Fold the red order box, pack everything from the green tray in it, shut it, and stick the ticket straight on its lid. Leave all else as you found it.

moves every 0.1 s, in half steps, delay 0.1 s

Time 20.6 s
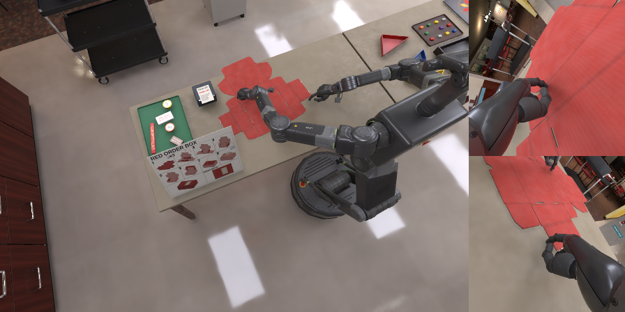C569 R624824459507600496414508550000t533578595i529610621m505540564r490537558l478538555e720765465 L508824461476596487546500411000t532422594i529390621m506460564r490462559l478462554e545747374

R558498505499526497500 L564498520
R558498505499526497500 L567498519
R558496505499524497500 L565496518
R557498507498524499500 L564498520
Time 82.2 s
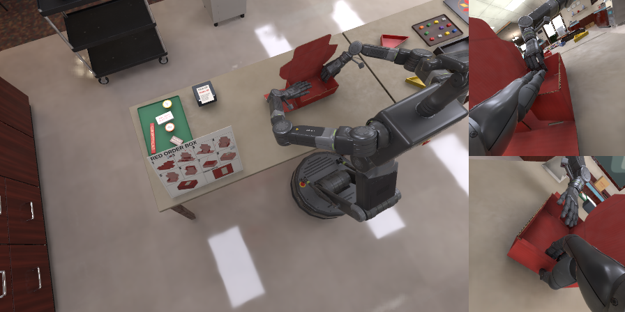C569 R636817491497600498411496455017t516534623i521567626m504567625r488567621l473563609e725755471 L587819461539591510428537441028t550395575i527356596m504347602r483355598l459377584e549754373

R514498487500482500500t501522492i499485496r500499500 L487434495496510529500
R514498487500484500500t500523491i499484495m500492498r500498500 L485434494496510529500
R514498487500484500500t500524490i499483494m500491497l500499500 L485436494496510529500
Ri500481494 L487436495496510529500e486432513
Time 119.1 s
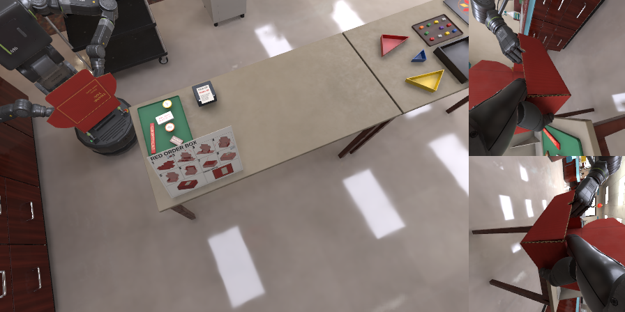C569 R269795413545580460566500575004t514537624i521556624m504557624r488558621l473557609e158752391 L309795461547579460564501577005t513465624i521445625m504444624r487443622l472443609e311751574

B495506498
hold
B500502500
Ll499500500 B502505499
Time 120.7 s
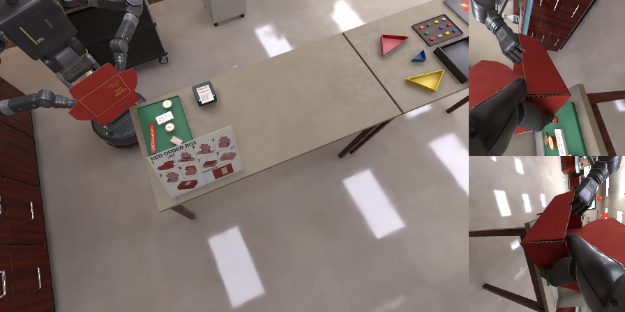C569 R299795424542580457572500570004t514537624i521556624m504556624r488557621l473557609e190751412 L342795469544579457570500571005t513465624i521445625m505444625r487443622l472443609e357751581

B528554484
B529555484
B531558483
B532560483
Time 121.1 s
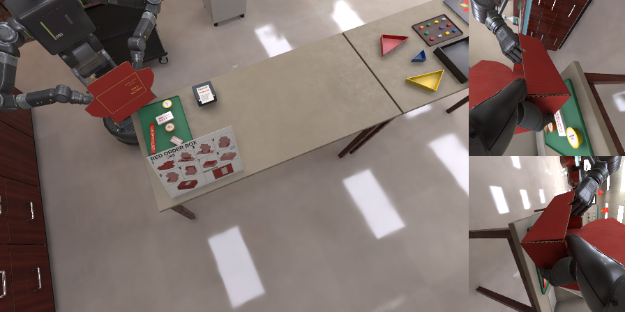C569 R320795429540580455575500566004t514537624i521556624m504556624r488557621l473557609e211751422 L365795471541579455574500568005t513465624i521445625m505444625r487443622l472443609e386751583

B533562482
B534562482
B534563481
B535565481
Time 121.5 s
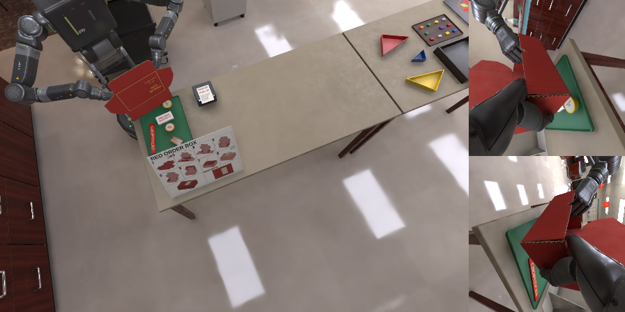C569 R344795433537580453579500562004t514537624i521556624m504556624r488557621l473557609e235751432 L392795473539579452577501564005t513465624i521445625m505444625r487443622l472443609e419751583

B535565481
B535565481
B535564481
B535564481
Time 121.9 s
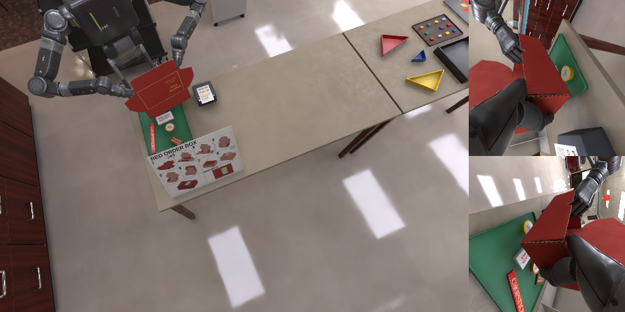C569 R370795436534580451582500557004t514537624i521556624m504556624r488557621l473557609e261752441 L420795472536579450581501559005t513465624i521445625m505444625r487443622l472443609e453751581

B534564482
Lt501488496m499502499r501504498 B533563482
B532560482
B532559482
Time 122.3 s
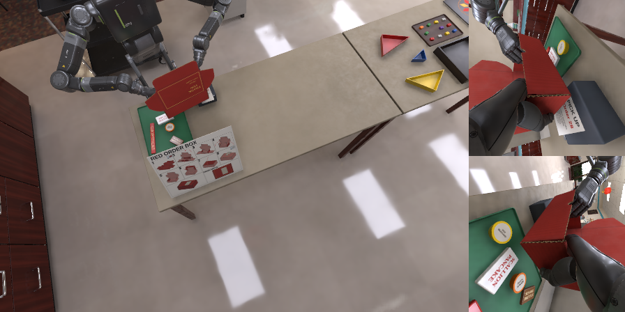C569 R395795437531580449585500552004t514537624i521556624m504556624r488557621l473557609e286752449 L448795471533579448584501554005t513465624i521445625m504444625r488444621l472443609e486751578

Lr500502499 B532558483
Ll501501500 B530556484
B528553485
B527550485
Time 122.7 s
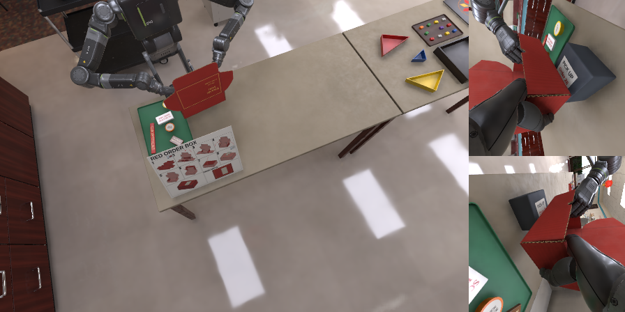C569 R418795437528580448588500548004t514537624i521556624m504556624r488557621l473557609e309752454 L472795468530579447587501550005t513465624i521445625m504444625r488443621l472443609e515751573

B526548486
Lt501487496l499501500 B523544487
B522542488
B520538489
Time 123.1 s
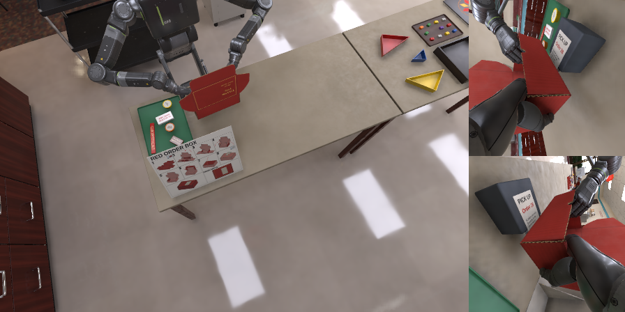C569 R437795436526580446590500544004t514537624i521556624m504556624r488557621l473557609e328752458 L492795464528579445589501546005t513465624i521445625m504444625r488443621l472443610e539751567

B518534490
B515529491
B513526493
B512522494
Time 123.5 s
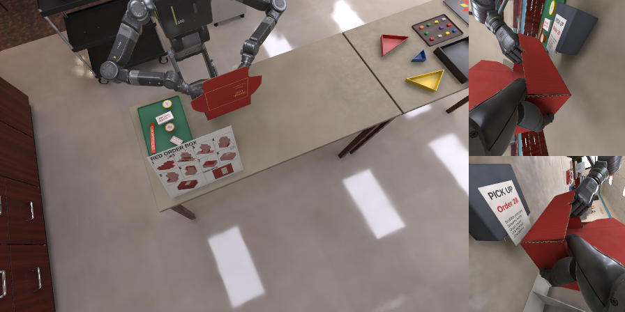C569 R450795435525580446591500541004t514537624i521556624m504556624r488557621l473557609e341751460 L505795462526579445590501543005t513465624i521445625m504444625r488443621l472443610e555751564

B510518495
B507514496
B505510497
hold
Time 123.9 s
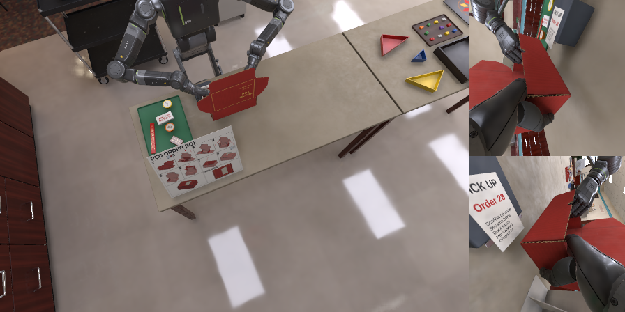C569 R456795434524580445592500540004t514537624i521556624m504556624r488557621l473557609e347751460 L512795460525579444591501542005t513465624i521445625m504444625r488443621l472443610e562751562

hold
hold
hold
hold
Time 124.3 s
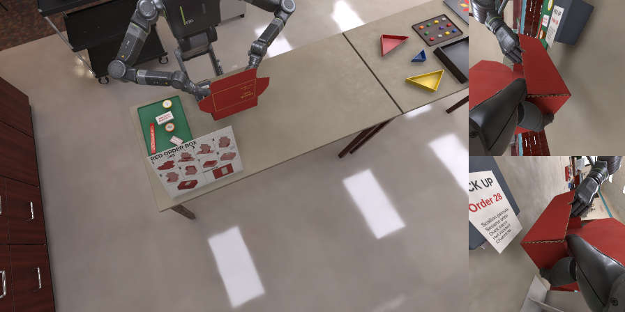C569 R456795434524580445592500540004t514537624i521556624m504556624r488557621l473557609e347751460 L512795460525579444591500542005t513465624i521445625m504444625r488443621l472443610e562751562

hold
R500502491 L499502493
R498506481500498500500 L498508483500498500500
R499514475 L498516479
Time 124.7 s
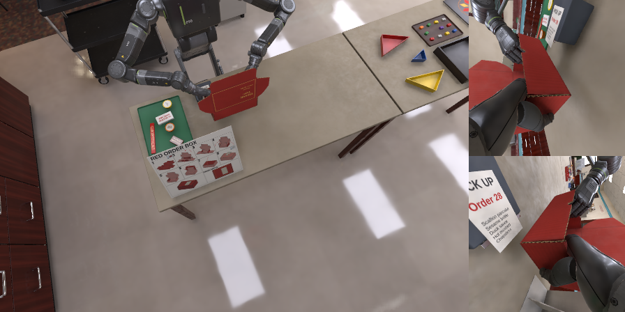C569 R456796433524580445592500540004t514537624i521556624m504556624r488558621l473557609e347751460 L512796459526579444591500542005t513465624i521445625m504444625r488443621l472443610e562752560

R499524475500498500500 L498524479500498500500
R498534477500498500500 L498532481
R500542478 L498540481497498501500
R500552478500498500500 L498552481497496501500
